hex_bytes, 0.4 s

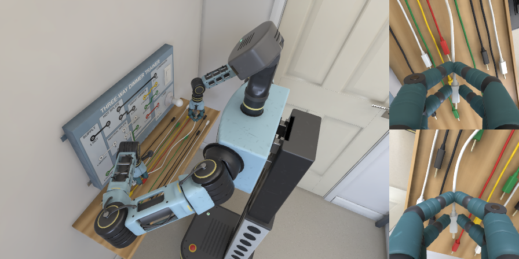R 52 951 971, 0 100 -2, -99 0 11, 0, tips 19 -5 130, 19 6 131, -19 10 131, -19 -12 131. L -201 919 544, 2 100 7, 69 3 -72, 0, tips 19 4 132, 19 -6 132, -19 -9 131, -19 13 131. Base. Camera 1016, 3 74 68, 100 -5 0

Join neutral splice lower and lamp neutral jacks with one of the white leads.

A048D070C8117CC473FF38008008008008008008008008008008008008AB72B63B82E81DB7CFFF800800800800800800800800800800800800800800800
